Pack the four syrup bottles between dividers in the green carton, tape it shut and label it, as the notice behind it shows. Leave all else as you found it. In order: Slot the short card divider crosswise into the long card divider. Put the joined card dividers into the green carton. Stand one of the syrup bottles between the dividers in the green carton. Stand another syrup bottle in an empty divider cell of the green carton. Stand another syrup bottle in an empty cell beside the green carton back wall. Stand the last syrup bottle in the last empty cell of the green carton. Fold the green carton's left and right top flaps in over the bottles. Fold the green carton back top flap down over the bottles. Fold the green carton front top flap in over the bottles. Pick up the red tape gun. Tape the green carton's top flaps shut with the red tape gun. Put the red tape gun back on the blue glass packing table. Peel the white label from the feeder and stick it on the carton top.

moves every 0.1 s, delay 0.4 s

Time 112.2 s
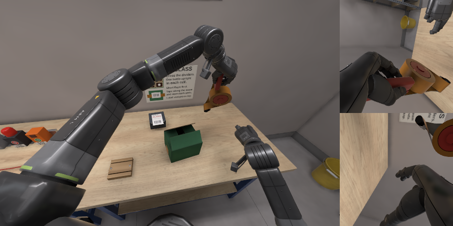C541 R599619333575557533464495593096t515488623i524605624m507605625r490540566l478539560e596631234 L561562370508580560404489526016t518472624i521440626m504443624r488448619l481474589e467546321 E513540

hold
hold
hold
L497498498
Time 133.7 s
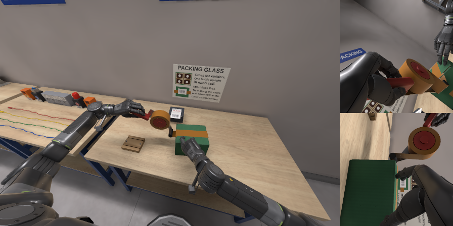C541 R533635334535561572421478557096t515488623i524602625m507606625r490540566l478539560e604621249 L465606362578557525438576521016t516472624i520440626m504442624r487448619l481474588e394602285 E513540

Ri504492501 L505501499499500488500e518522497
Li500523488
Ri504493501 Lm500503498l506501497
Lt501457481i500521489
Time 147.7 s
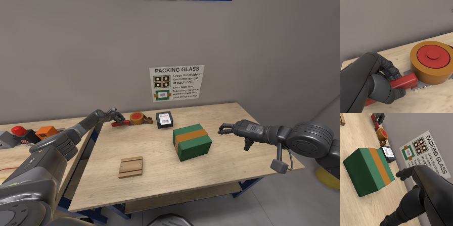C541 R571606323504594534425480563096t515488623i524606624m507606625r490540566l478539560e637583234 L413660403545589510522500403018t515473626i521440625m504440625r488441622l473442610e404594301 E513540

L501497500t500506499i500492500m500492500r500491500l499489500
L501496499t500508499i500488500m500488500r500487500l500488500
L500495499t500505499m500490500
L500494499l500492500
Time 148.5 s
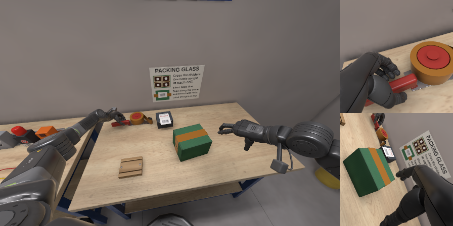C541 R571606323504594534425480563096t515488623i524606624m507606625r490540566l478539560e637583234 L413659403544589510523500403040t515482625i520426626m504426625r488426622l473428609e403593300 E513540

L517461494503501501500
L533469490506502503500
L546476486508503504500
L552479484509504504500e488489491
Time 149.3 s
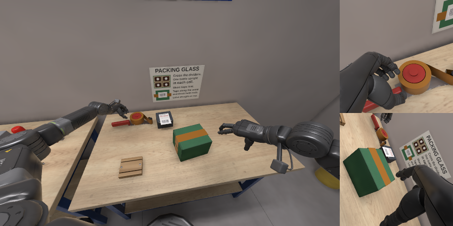C541 R572606323504594534425480563096t515488623i524606624m507606625r490540566l478539560e637583234 L427638400540590517520510402040t515481624i521425626m504426625r488425622l472423610e391582294 E513540

L551481485509504504500
L550480485509503504500
L550481485509503504500e514510510
L549481485509503504500e516510512
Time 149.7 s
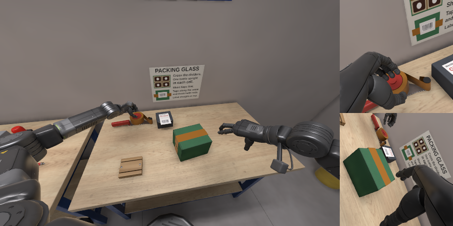C541 R571606323504594534425480563096t515488623i524606624m507606625r490540566l478539560e637583234 L447630394536590527514523404040t515481624i521425626m504426625r488425622l472423610e390582292 E513540

L543484487508503504500e517509512
L535487489506502503500
L522490493504502502500
L510496497502501501500
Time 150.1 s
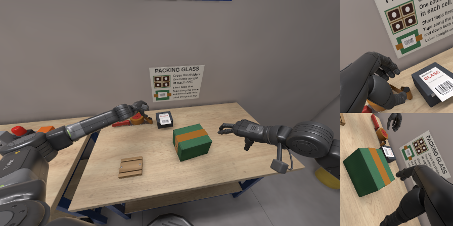C541 R571606323504594534425480563096t515488623i524606624m507606625r490540566l478539560e637583234 L467623389532588536508535407040t515481624i521425626m504426625r488425622l472423610e394587295 E513540

hold
hold
hold
hold
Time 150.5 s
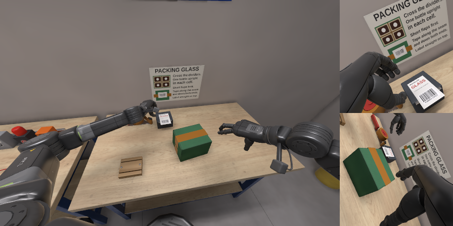C541 R571606323504594534425480563096t515488623i524606624m507606625r490540566l478539560e636583234 L479618386530586542504543410040t515481624i521425626m504426625r488425622l472423610e399590299 E513540

hold
L499499499
L498500499
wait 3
Lt500501500i500499500
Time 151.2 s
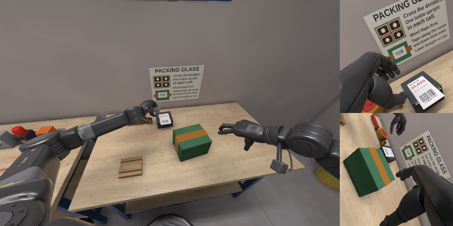C541 R571606323504594534425480563096t515488623i524606624m507606625r490540566l478539560e637583234 L479619386530586542504543410040t515481624i521425626m504426625r488425622l472423610e400590299 E513540

Lt500507502i500492502m500496501r500505498l501500500
Lt500517502i501481502m500486502r501522488l503513497
Lt500526500i502477500m501475501r502534467l506531484
Lt501524497i502481497m502474499r502528452l506537462
Li501487497m502481498r502513459l503523456
Lt500507498
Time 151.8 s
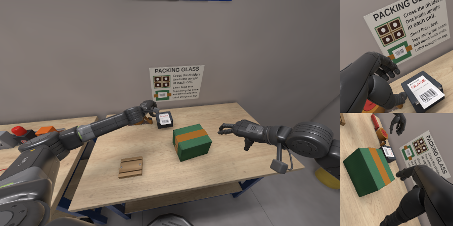C541 R571606323504594534425480563096t515488623i524606624m507606625r490540566l478539560e637583234 L479619386530586542504543410043t515482624i521423626m504425625r488426621l472423610e400590299 E513540

Ll500498487
Lr500499497l501499495
hold
hold
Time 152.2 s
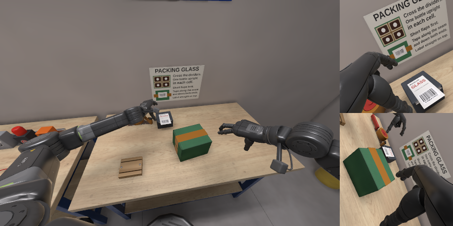C541 R571606323504594534425480563096t515488623i524606624m507606625r490540566l478539560e637583234 L479619386530586542504543410096t515510624i523398625m506397626r490461574l479462574e400590299 E513540

L508508495505502502500t500495501i500507501m500505500
L516519490510503505500t500490501i500513501m500511500
L524530485515505507500t500489501i500514500m500513500
L527533484518506508500t500487500i501511500m500512500
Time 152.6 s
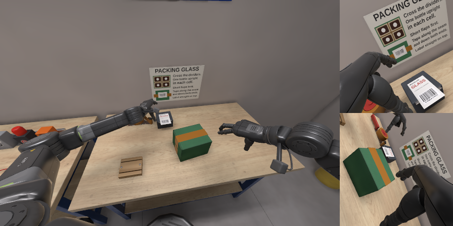C541 R571606323504594534425480563096t515488623i524606624m507606625r490540566l478539560e637583234 L479619386530586542504543410096t515513623i523394624m506393625r490460566l479461560e400590299 E513540

L529537482519507509500t500487500i501512500m500512500e519535490
L529537483518506509500t500487500i500513500m500512500e521533490
L523534489516505507500t500486500i500512500m500512500e520529491
L517532495512504505500t500488500i500512500m500512500
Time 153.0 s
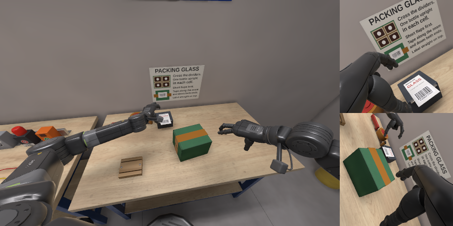C541 R571606323504594534425480563096t515488623i524606624m507606625r490540566l478539560e637583234 L484625384527582551498553415084t515504624i523407625m506403625r490459566l479461560e402597298 E513540

L507526502507503503500t500490500i500510500m500512500
L501519506t500491500i500505500m500510500
L498510506t500498500i500503500m500505500
L499504502500500500500t500497500m500503500
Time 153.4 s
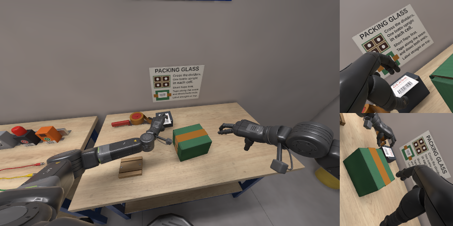C541 R571606323504594534425480563096t515488623i524606624m507606625r490540566l478539560e637583234 L495640378523571567484571431053t515488624i524422625m506418625r490459566l479461560e410610294 E513540

Lt501500500m500501500
Lt501494499i499504499m500503499r500500499l500500499
Lt500501500i500501500m501500500r500501500l500501500
Lt500495499i500502499m500502499l500500499
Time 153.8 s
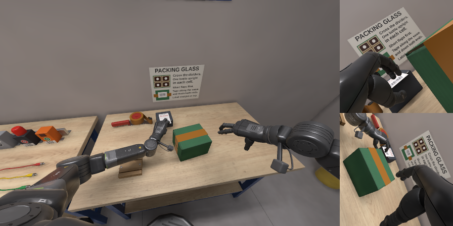C541 R571606323504594534425480563096t515488623i524606624m507606625r490540566l478539560e636583234 L497648380523567571480574436032t515477624i524430625m506430625r490459566l479461560e415615292 E513540

Lt499500501i500498501m500499501r500500501l500500501
L499498500t500497500i500501500m500501500l500499500
Lt500501501i500498501m500499501l500500501
L499498500t500501500i500499500
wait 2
L495501508500501500500t500497500i500502500m500501500
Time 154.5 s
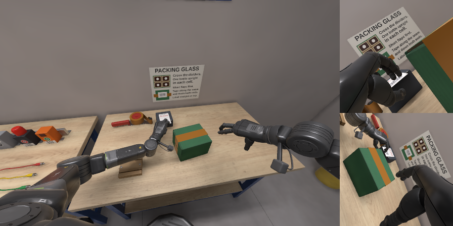C541 R571606323504594534425480563096t515488623i524606624m507606625r490540566l478539560e636583234 L497648380522567571480574436026t515474624i524433625m506432625r490460566l479461560e415615292 E513540

L492502517500503500500t500492499i500504500m500504499r500500498l500500498
L491502520t500498500i500501500m500501500r499500500l500500499
L494500517t500494499i500503499m500504499r500500499
L496500515t500502500i500501500m500501500r500500501l500500501
L497499513
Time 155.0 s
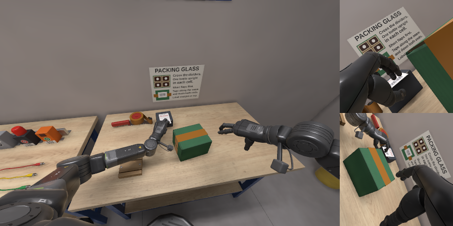C541 R571606323504594534425480563096t515488623i524606624m507606625r490540566l478539560e636583234 L497648381523567571480574436027t515474624i524432625m506432626r490460566l479461560e415614293 E513540

L498499508
L499498503i500499500m500499500
hold
hold
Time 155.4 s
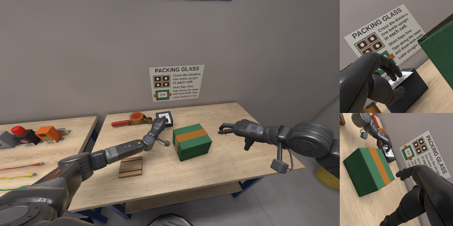C541 R571606323504594534425480563096t515488623i524606624m507606625r490540566l478539560e637583234 L494649389524567570478574436018t515468624i524435625m506436625r490460565l478461559e416613294 E513540

hold
hold
hold
L500500499e500497502
